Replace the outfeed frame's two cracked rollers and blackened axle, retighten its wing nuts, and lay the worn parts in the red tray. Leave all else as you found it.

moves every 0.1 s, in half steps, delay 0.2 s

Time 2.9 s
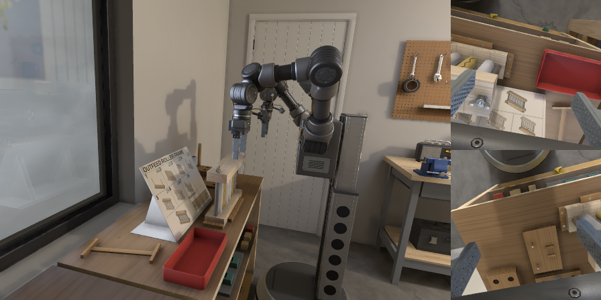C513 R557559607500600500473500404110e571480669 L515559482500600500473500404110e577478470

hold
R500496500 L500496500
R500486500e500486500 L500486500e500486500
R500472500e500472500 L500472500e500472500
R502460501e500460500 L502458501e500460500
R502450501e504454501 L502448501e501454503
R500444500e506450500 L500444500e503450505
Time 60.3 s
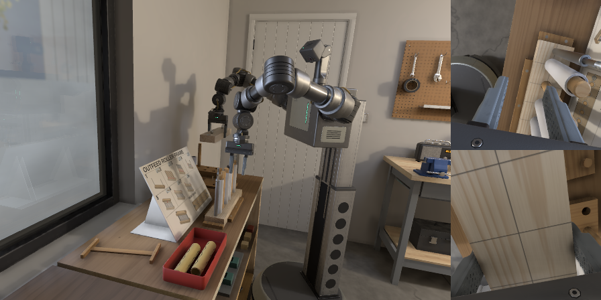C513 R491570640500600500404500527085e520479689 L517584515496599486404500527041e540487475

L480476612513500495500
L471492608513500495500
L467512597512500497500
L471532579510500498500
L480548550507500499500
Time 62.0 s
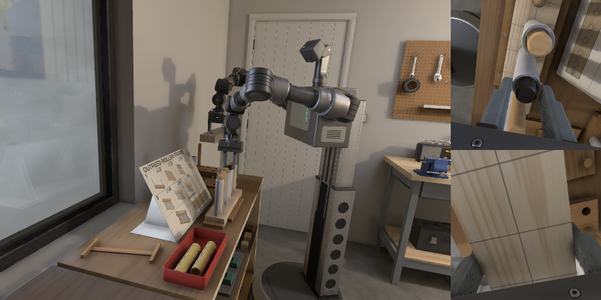C513 R491570640500600500404500527085e520478689 L509591550500600500404500527022e529495499

L500498500
L500486500
L500470500
L503440499
L503414499
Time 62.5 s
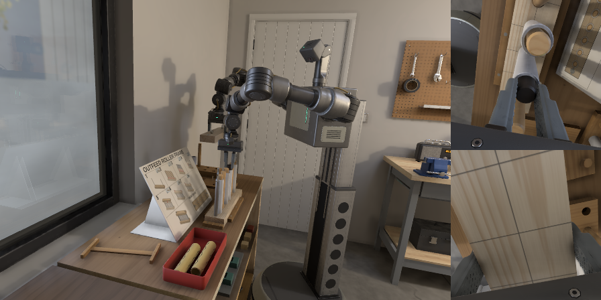C513 R491570640500600500404500527085e520478689 L509589550501600500404501527021e530493499

L503394499
L502386501e531410499
L502382501e540396508
L500380500e542404509
L504382495e548410507
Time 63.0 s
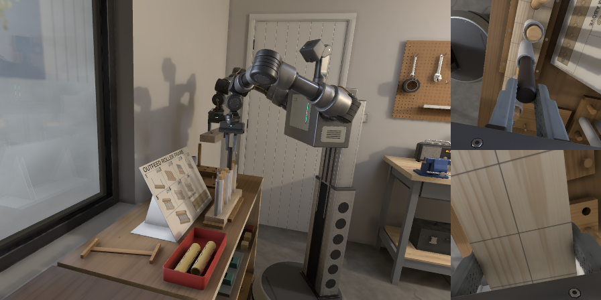C513 R491570640500600500404500527085e520478689 L509563550500600500404500527021e536474498

L510390485e555412502
L524418454495500502500e556430476
L539452419492500503500e550456446
L536480393490500502500e546474431
L517494382490500502500e548472441
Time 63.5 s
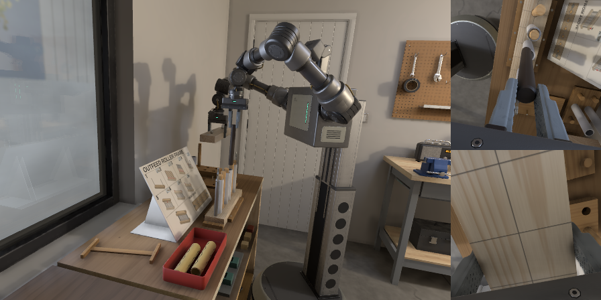C513 R491570640500600500404500527085e520479689 L514540539499600496404500527021e549455494

L494502382488500503500e539480455
L478502383488500503500e530492461
L469510388488500503500e516508461
L468522390488500503500e506516463
L470538391488500503500e499526464
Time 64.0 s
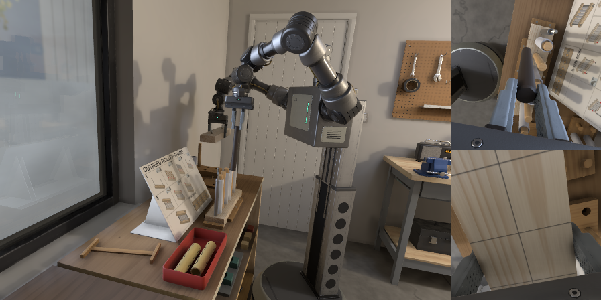C513 R491570640500600500404500527085e520479689 L512541513497599488404500527021e558452481

L471550393489500504500e493540459
L471556393489500504500
L471556398488500506500
L473556399487500505500
L473556399487500505500
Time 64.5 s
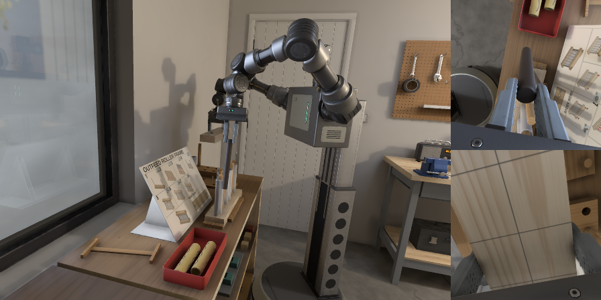C513 R491570640500600500404500527085e520478689 L504552486495598479404500527021e557462471

L473554399489500504500
L470556395489500504500e490560464
L470556395489500504500e490562466
L472558396487500505500e490570466
L469558399487500505500e488568474
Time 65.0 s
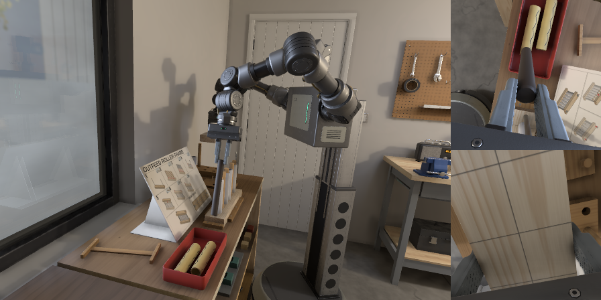C513 R491570640500600500404500527085e520478689 L497566461492595470404501527021e555475463

L463560405488500506500e486578478
L456558421489500504500e476576495
L450558438489500504500e466576510
L455544461491502505500e468560516
L468532478e480550508
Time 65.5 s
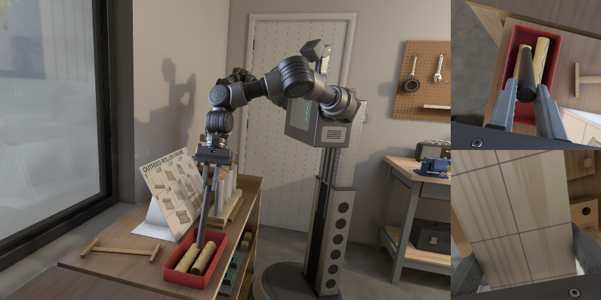C513 R491569640500600500404500527085e520478689 L487581439490592462404501527021e549492460

L484514492496500503500
hold
hold
hold
hold
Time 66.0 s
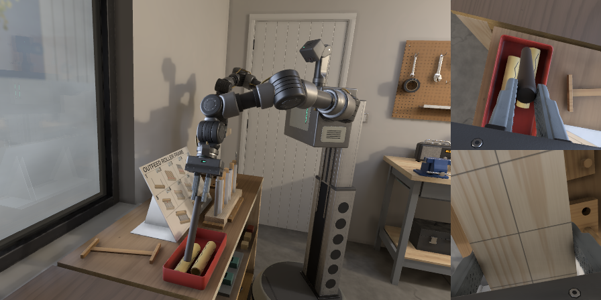C513 R491570640500600500404500527085e520478689 L483585436489591459404500527021e547499461

hold
L502512501500500500506
L502528501
L503546499e495542497
L500554500e494548499
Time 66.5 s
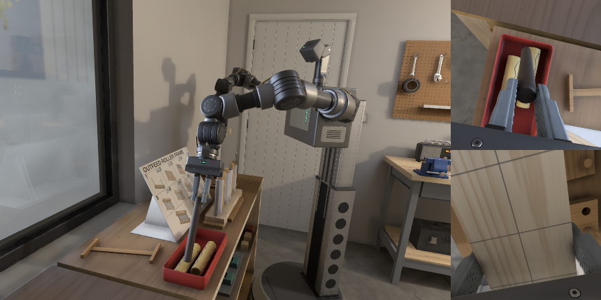C513 R491570640500600500404500527085e520478689 L483588436489591459404500527021e546501461

L503552499
L502540505
L508532524
L514532544
L516536554
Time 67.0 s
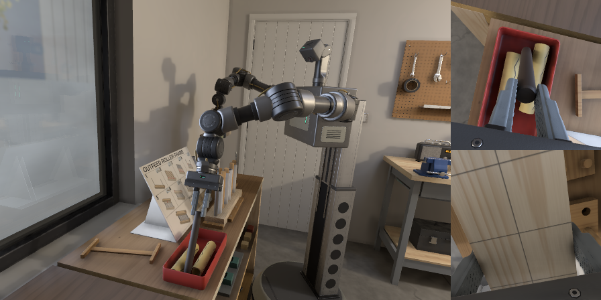C513 R491570640500600500404500527085e520478689 L483599438489591459404500527021e546509461

L517542557
L516548554
L516554550
L514558544
L512560539
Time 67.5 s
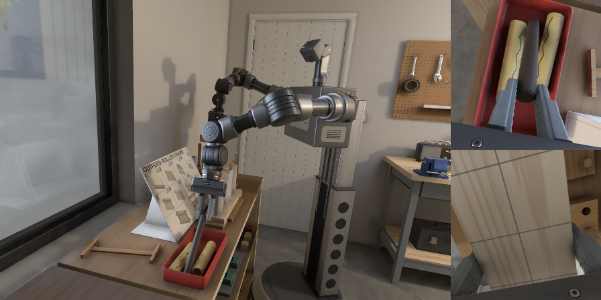C513 R491570640500600500404500527085e520478689 L487610451489590459404500527022e544515464

L510562534
L509562527
L506554520
L505546513
L505542509
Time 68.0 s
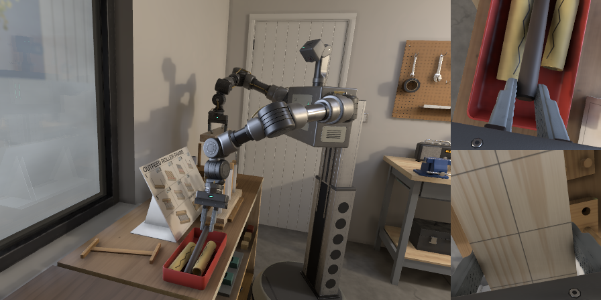C513 R491570640500600500404500527085e520478689 L490626460489591459404500527022e542525468

L504542506
L502538505
L503532504
L501518503
L502506501
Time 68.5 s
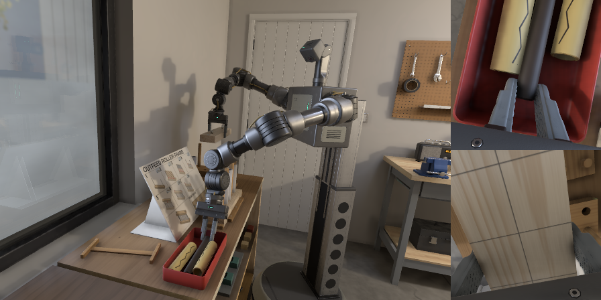C513 R491570640500600500404500527085e520478689 L490635461489591459404500527021e541532472

hold
hold
hold
L500500500500500500510
L500500500500500500509
hold
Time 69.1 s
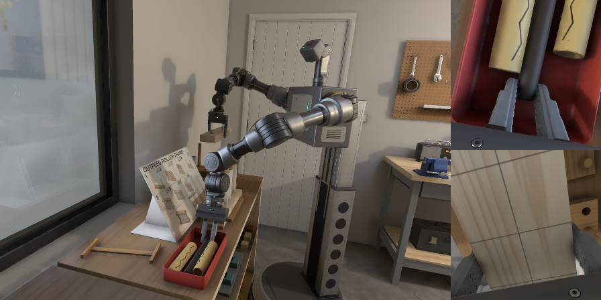C513 R491570640500600500404500527085e520478689 L490636461489591459404500527021e541533472

hold
L503492499e496488500
L501480498
L500458500
L502432501
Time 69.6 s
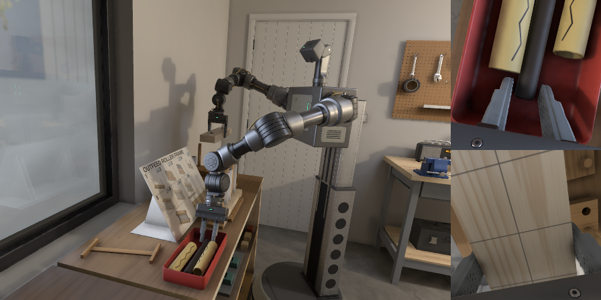C513 R491570640500600500404500527085e520479689 L490634461489591459404500527030e541531472

L504410506504500500500
L507398512512500497500
L508392520519498493500
L510390525521498492500
L510390529524500492500
